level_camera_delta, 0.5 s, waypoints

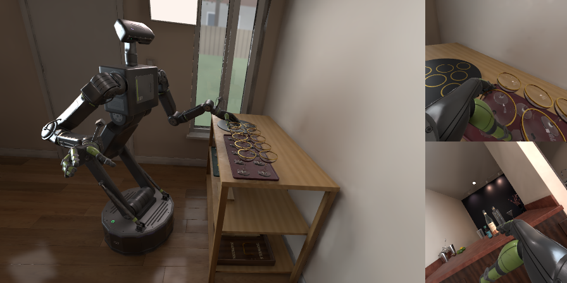R -330 355 528, 81 12 -58, -49 -40 -77, 96, tips 15 -12 123, 21 106 124, 4 106 125, -13 107 122, -28 104 102. L 193 459 1289, 55 63 -55, -71 0 -70, 96, tips 15 9 124, 21 -102 125, 4 -103 125, -12 -103 122, -28 -102 103. Base. Camera 1386, 4 42 91, 100 -9 0

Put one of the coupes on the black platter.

R500500500 L501500499500500500493t500497500i500501500m500509500r500509500l500505503 B500500500
